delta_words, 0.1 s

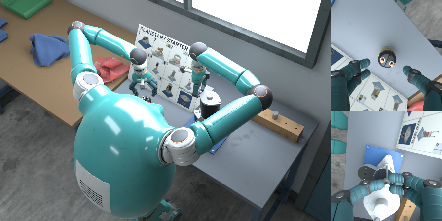R 49 1244 1103, 0 100 0, 36 0 93, 7, tips 0 -13 130, 12 10 131, -12 11 131. L -202 1344 1205, 0 100 1, -100 0 -3, 62, tips 0 40 146, 12 -39 147, -12 -39 147. Base. Camera 1465, -6 78 63, 100 8 0

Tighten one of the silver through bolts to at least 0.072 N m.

R right 0 close 6t500504500i500495500m500500499 L right 0 open 1t500500500i500500500m500499500 B500500500
